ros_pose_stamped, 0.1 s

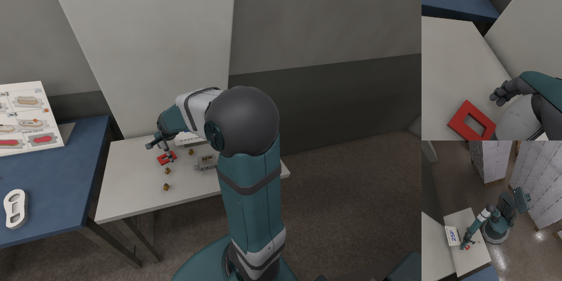R 552 82 868, -8 -2 -100, 99 14 -9, 96, tips 15 -15 122, 21 97 126, 4 98 125. Base. Head -27 44. Camera 13 136 1423, 64 -33 -69, -45 -89 0
pose: {position: {x: 0.5516, y: 0.0818, z: 0.8685}, orientation: {x: -0.655, y: -0.754, z: 0.034, w: 0.027}}
gripper: {position: 0.0960}
thumb: {thumb_x: 0.0149, thumb_y: -0.0153, thumb_z: 0.1218}
index: {index_x: 0.0210, index_y: 0.0967, index_z: 0.1257}
middle: {middle_x: 0.0043, middle_y: 0.0978, middle_z: 0.1253}
base: {forward: 0.0000, left: 0.0000, turn_left: 0.000}
head: {pan: -0.471, tilt: 0.768}

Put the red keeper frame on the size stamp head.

pose: {position: {x: 0.5538, y: 0.0817, z: 0.8589}, orientation: {x: -0.656, y: -0.755, z: 0.001, w: 0.000}}
gripper: {position: 0.0862}
thumb: {thumb_x: 0.0149, thumb_y: -0.0057, thumb_z: 0.1243}
index: {index_x: 0.0210, index_y: 0.0948, index_z: 0.1256}
middle: {middle_x: 0.0043, middle_y: 0.0961, middle_z: 0.1251}
base: {forward: 0.0001, left: 0.0000, turn_left: 0.000}
